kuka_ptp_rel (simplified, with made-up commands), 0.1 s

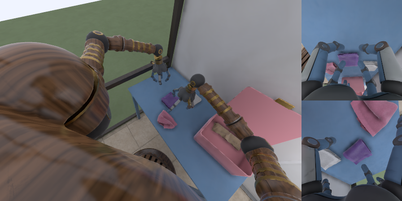R joints 18 50 -79 96 -128 93 172, 609 110 935, 3 15 -99, 20 97 16, 121, tips 0 -76 179, 146 0 157, 0 65 179, -146 0 158. L joints 53 84 -113 81 102 -63 -129, 718 363 928, -4 -23 -97, 88 46 -15, 68, tips 0 44 179, 44 0 179, 0 -44 179, -44 0 179. Torso joints 461. Base. Head 35 58. Camera 95 43 1687, 43 30 -85, 57 -82 0

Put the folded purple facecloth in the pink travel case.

R: PTP_REL {A1 -0.20, A2 -0.21, A3 -0.09, A4 -0.49, A5 -0.40, A6 -0.54, A7 0.05}
R: GRIP(102.2)
R: SET_thumb({thumb_x 0.0, thumb_y 3.6, thumb_z 0.0})
R: SET_middle({middle_x 0.0, middle_y -3.7, middle_z 0.0})
L: GRIP(67.7)
